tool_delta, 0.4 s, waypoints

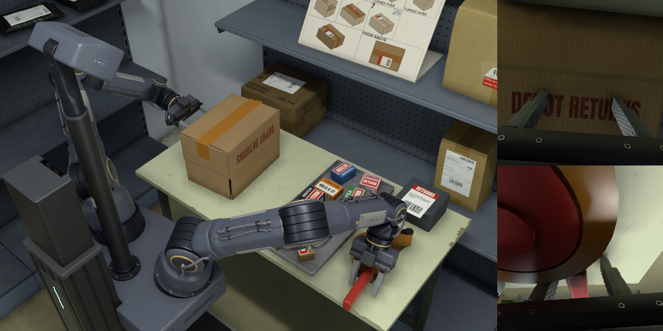R 238 1203 883, -25 90 -35, 81 -1 -59, 55. L -200 1087 1455, 77 24 -59, 60 0 80, 90. Base. Camera 1218, -3 66 75, 100 5 0

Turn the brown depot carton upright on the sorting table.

R513453437506510488535 L500500500 B501500500
